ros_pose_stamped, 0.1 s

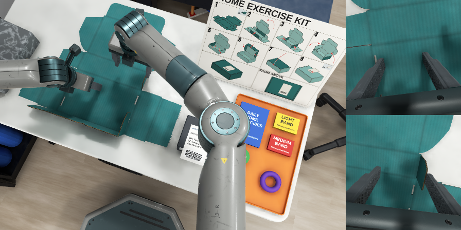R 670 169 838, 0 13 -99, -1 -99 -13, 95. L 591 323 757, 27 0 -96, 1 -100 0, 80. Base. Camera 317 -93 1767, 25 9 -96, 33 -94 0
right_pose: {position: {x: 0.6696, y: 0.1695, z: 0.8376}, orientation: {x: -0.998, y: 0.003, z: -0.002, w: 0.064}}
right_gripper: {position: 0.0954}
left_pose: {position: {x: 0.5913, y: 0.3235, z: 0.7575}, orientation: {x: -0.991, y: -0.003, z: -0.135, w: 0.001}}
left_gripper: {position: 0.0800}
base: {forward: 0.0000, left: 0.0000, turn_left: 0.000}

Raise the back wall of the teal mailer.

right_pose: {position: {x: 0.6684, y: 0.2167, z: 0.8092}, orientation: {x: -0.989, y: 0.004, z: 0.000, w: 0.146}}
right_gripper: {position: 0.0947}
left_pose: {position: {x: 0.5907, y: 0.3233, z: 0.7477}, orientation: {x: -0.991, y: -0.001, z: -0.130, w: 0.000}}
base: {forward: 0.0001, left: 0.0002, turn_left: 0.001}
